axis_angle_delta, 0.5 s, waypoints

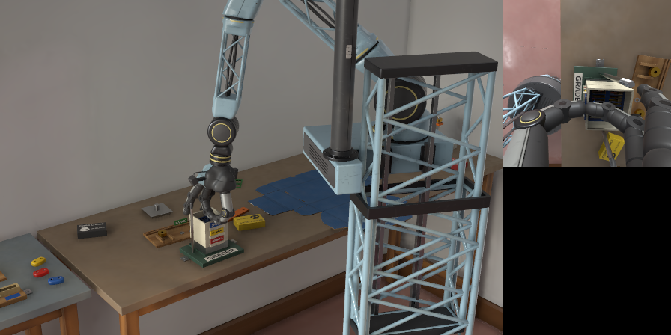R 215 484 121, -2 12 -99, 90 43 3, 0, tips 0 -13 158, 30 96 176, 0 6 159, -30 96 176. Base. Camera -1707 788 1078, 90 -20 -38, -21 -98 0

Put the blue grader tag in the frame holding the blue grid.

position: 0.0 -0.1 -0.1; gripper: 1.8; thumb: 0.0 -0.6 0.0; index: 0.0 2.1 -1.2; middle: 0.0 1.5 0.1; ring: 0.0 2.1 -1.2
base: 0.0 0.0 0.0
